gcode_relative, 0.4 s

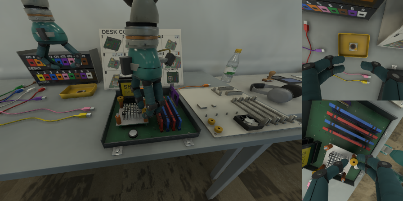R 412 -27 72, 1 0 -100, -89 -46 -1, 21, tips 0 -20 145, 12 19 146, -12 18 146. L 647 264 126, 9 1 -100, 6 -100 -1, 33, tips 0 26 130, 12 -24 131, -12 -25 131. Base. Head -8 33. Camera 196 -12 236, 83 -12 -54, -14 -99 0

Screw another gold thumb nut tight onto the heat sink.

T1 G91 G1 X-1.8 Y0.7 Z0.0 A-0.4 B0.1 C34.4 S13.8
T1 M100 (thumb) 0.0 4.2 -0.2
T1 M100 (index) 0.0 -4.7 0.0
T1 M100 (middle) 0.0 -3.9 -0.1
T2 G91 G1 X0.0 Y0.0 Z0.0 A0.0 B0.0 C0.0 S33.3
